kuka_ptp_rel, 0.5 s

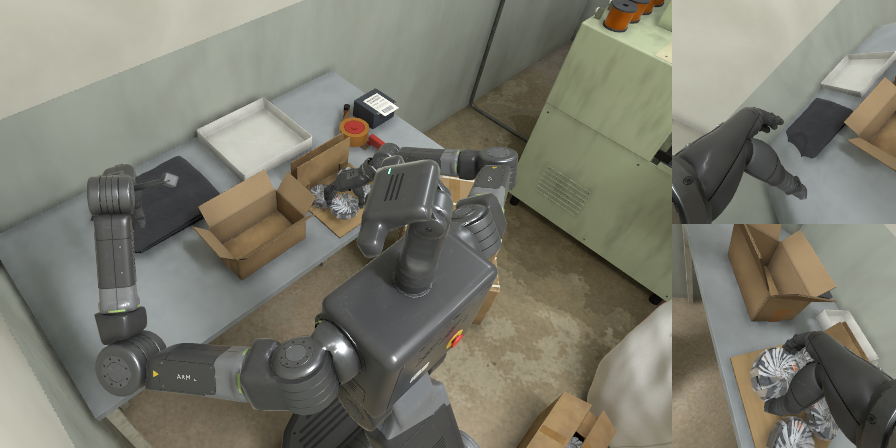R joints 49 67 -69 94 88 -39 -24, 463 -326 878, 0 0 -100, 75 66 0, 84, tips 15 -1 124, 24 98 125, 7 99 125, -10 42 56, -22 42 51. L joints 67 38 -29 95 57 -88 13, 573 230 1207, 18 -9 -98, -92 34 -20, 96, tips 15 12 123, 21 -106 124, 4 -106 125, -13 -107 122, -28 -104 102. Torso joints 374. Base. Camera -232 426 2049, 44 -45 -78, -68 -74 5

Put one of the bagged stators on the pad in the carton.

R: PTP_REL {A1 11.99, A2 0.65, A3 1.55, A4 7.92, A5 -1.68, A6 -12.39, A7 11.57}
R: GRIP(68.6)
L: PTP_REL {A1 -0.07, A2 -0.05, A3 -0.05, A4 -0.17, A5 -0.05, A6 0.14, A7 -0.10}
